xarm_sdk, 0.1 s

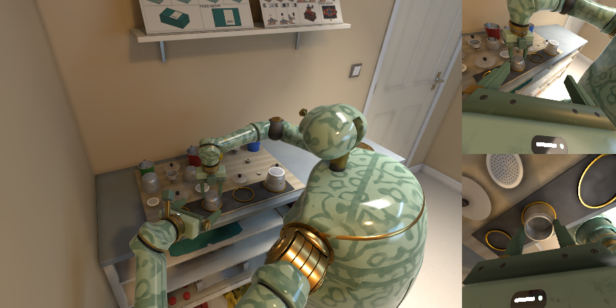R 525 -20 941, 0 0 -100, -73 -68 0, 56. L 400 181 1090, 16 -94 -32, -98 -17 2, 110. Base. Camera -4 592 1637, 49 -69 -53, -81 -58 0
right.set_servo_cartesian([525.5, -20.4, 941.0, 179.9, -0.2, -47.3])
right.set_gripper_position(432)
left.set_servo_cartesian([400.5, 180.9, 1089.6, 176.2, -71.5, -76.3])
left.set_gripper_position(850)
base.move(0.0, 0.0, 0.0)

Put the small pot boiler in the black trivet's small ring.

right.set_servo_cartesian([525.0, -20.5, 939.4, 179.8, -0.2, -46.8])
right.set_gripper_position(548)
left.set_servo_cartesian([400.8, 180.9, 1089.4, 176.2, -71.5, -76.3])
